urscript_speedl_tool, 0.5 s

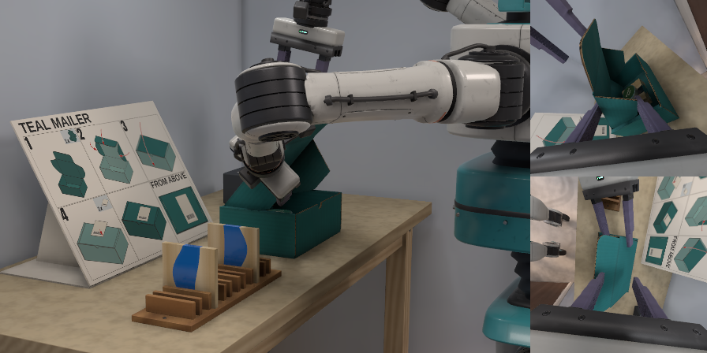R 54 163 1613, -18 98 9, -88 -20 44, 63. L 6 290 1539, 4 41 91, 68 66 -33, 73. Base. Camera 423, 0 18 98, 100 0 0

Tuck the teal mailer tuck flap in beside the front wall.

speedl(in_tool([0.000, -0.052, 0.126, -0.27, 0.00, -0.01]), a=5) # right
rq_move(143) # right
speedl(in_tool([0.000, 0.000, 0.000, 0.00, 0.00, 0.00]), a=5) # left
rq_move(122) # left
set_base([0.000, 0.000, 0.000])
